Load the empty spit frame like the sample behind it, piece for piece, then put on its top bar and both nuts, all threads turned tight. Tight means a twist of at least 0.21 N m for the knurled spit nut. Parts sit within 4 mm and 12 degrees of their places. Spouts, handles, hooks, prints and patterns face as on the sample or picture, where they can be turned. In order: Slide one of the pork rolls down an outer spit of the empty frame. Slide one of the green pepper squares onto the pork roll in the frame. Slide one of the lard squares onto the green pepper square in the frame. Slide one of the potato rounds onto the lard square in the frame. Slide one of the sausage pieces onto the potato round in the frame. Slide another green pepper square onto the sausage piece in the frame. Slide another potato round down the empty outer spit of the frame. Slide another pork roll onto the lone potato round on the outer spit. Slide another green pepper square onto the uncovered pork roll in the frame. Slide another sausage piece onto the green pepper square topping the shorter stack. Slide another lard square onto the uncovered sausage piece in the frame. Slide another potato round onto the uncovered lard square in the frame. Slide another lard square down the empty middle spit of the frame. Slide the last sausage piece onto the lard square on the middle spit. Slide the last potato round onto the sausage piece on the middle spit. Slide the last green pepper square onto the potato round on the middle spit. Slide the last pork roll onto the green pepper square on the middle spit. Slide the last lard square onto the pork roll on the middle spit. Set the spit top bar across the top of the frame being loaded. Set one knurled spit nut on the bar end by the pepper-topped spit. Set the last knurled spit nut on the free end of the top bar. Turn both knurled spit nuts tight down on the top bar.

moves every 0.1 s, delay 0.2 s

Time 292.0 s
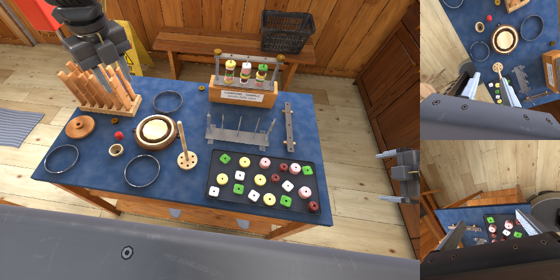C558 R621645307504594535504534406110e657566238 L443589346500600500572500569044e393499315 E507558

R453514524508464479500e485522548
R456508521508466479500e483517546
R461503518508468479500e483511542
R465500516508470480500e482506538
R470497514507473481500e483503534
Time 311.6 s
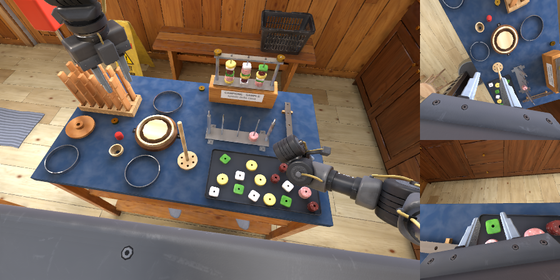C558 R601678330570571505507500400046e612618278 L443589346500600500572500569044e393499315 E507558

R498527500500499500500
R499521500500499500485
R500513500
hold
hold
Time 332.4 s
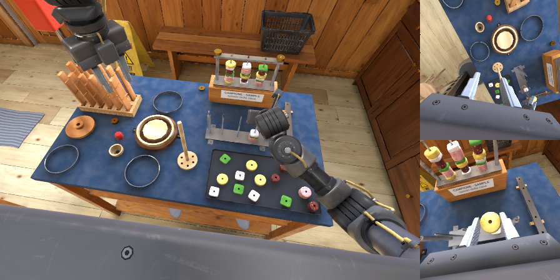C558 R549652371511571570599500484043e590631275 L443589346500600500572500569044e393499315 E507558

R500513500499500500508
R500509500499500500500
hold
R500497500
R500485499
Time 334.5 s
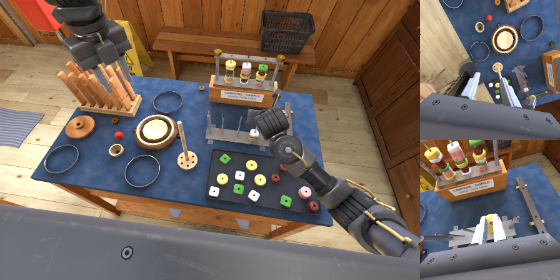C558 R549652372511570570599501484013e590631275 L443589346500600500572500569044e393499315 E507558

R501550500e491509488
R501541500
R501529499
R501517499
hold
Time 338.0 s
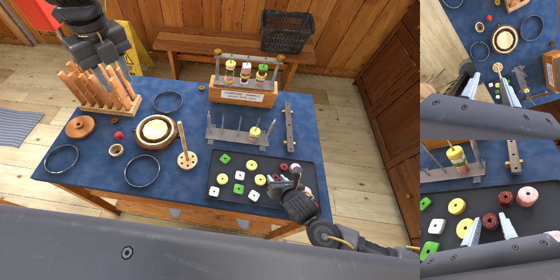C558 R564687323499571571600500502040e621627239 L443589346500600500572500569044e393499315 E507558

hold
hold
R500498500
R500490500500500500496
R499481502
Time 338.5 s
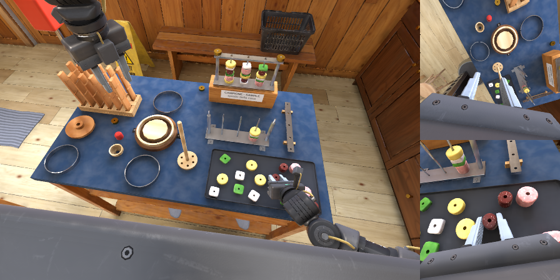C558 R564687323499571571600500502029e621626239 L443589346500600500572500569044e393499315 E507558

R496470510500502500500
R492463520500503500500
R489462529500504500500
R487465535500505500500
R486467538500505500500
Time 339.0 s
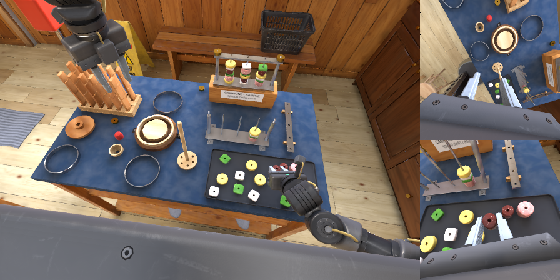C558 R561671330501571571600500498029e620626246 L443589346500600500572500569044e393499315 E507558

R486467538500505500500
R486468537500505500500
R486468538500505500500
R486470539500505500500
R486473541501505500500
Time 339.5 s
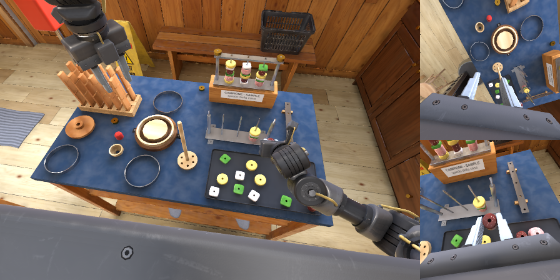C558 R554654350508571570599500489029e608628265 L443589346500600500572500569044e393499315 E507558

R488482541
R492492537500501499500
R495498527
R497498517
R499500508
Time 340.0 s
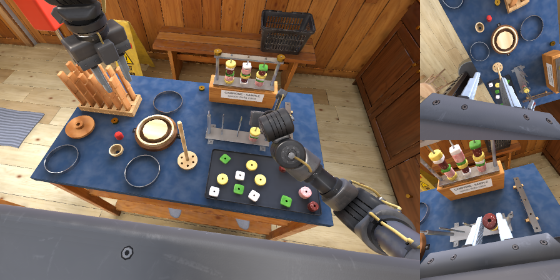C558 R549646369512571569599499484029e591629276 L443589346500600500572500569044e393499314 E507558

hold
R501501500
hold
hold
hold
R500504499
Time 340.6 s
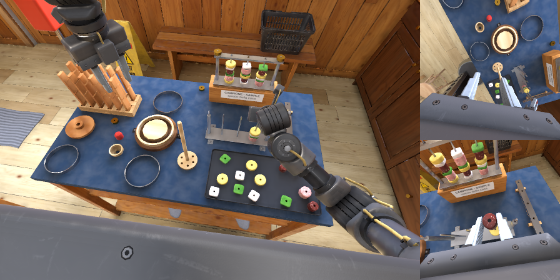C558 R549647371511571570599500484029e589630277 L443589346500600500572500569044e393499315 E507558

R500508498
R501510498
R501509499
R500510500
R500509500500500501510
R500506500500500500509
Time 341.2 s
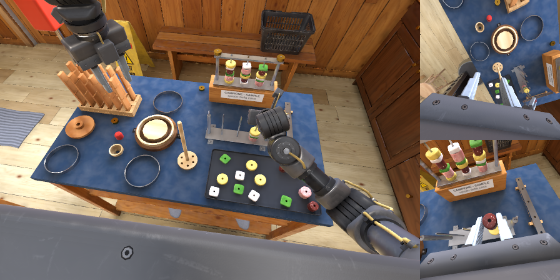C558 R549651371511571570599500484029e589631275 L443589346500600500572500569044e393499315 E507558

hold
hold
R501498500
R500485500
R500474500
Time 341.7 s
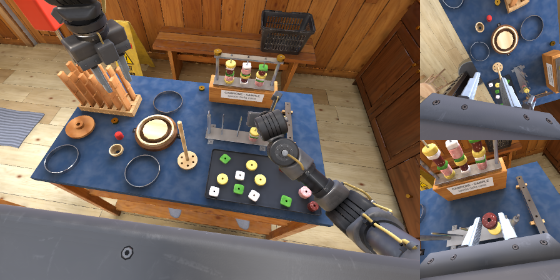C558 R549653371511571570599500484038e589631274 L443589346500600500572500569044e393499315 E507558

R500479501
R500492500
R500499500
R500500500500500500475
hold
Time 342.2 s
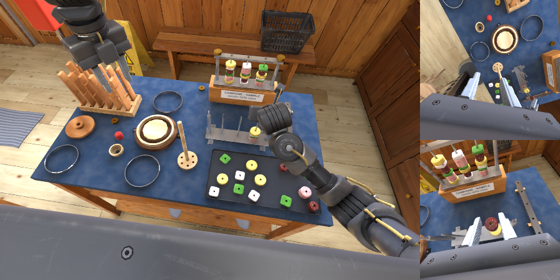C558 R549645371511571570599500484038e590629277 L443589346500600500572500569044e393499315 E507558

hold
hold
R500501500
R500506500
R500514500
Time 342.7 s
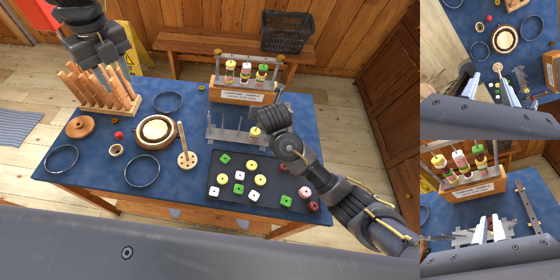C558 R549645371511571570599500484013e590629277 L443589346500600500572500569044e393499315 E507558

R500526500
R500537499
R501543499
R501542499
R501533499
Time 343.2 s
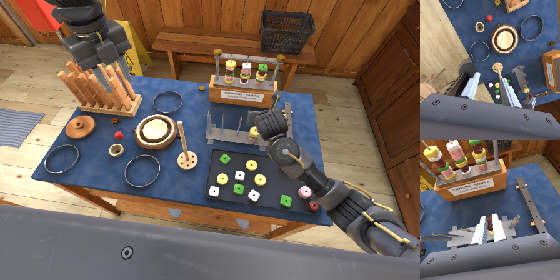C558 R549656372511570570599500484013e589632274 L443589346500600500572500569044e394499315 E507558

R500523499e492506492
R500513499e493504495
Re496502497
hold
hold
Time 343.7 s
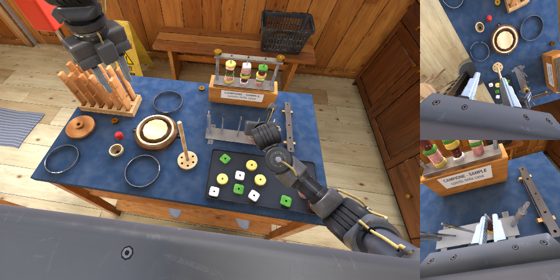C558 R549666372511569571599500484013e587634271 L443589346500600500572500569044e394499315 E507558

hold
R501501500
R501496498
R499491491
R498487481
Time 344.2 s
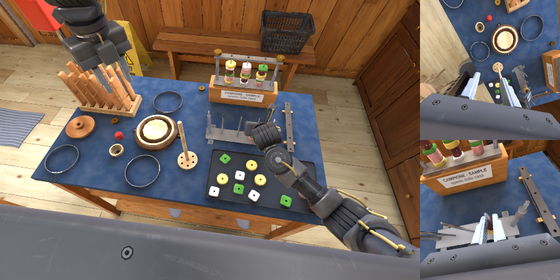C558 R549666371511570570599500484013e587634270 L443589346500600500572500569044e393499315 E507558

R498487469500501500500
R499488460500502500533
R503495458500503500500
R510504462499504500500
R514510465499505500500
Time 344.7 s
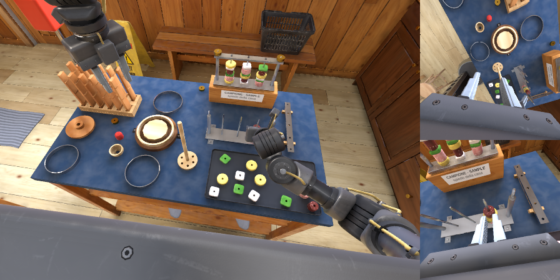C558 R548660357512570570598500483024e602625277 L443589346500600500572500569044e393499315 E507558

R515512465499505500500e520451540
R517512464499506500500e512448541
R518512463499506500500e503451538
R519512459499507500500e494458534
R522515453499508500500e489467528
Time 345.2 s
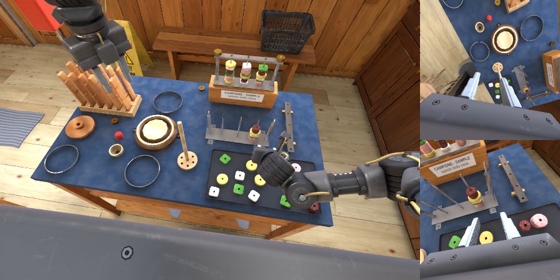C558 R555665338518570569597500474046e611599297 L443589346500600500572500569044e393499315 E507558

R524516450499508500500e492482515
R524516449499508499500e502500499
R523515450499508499500e509513488
R521514455500507500500e510519483
R515511466500506500500e510517484
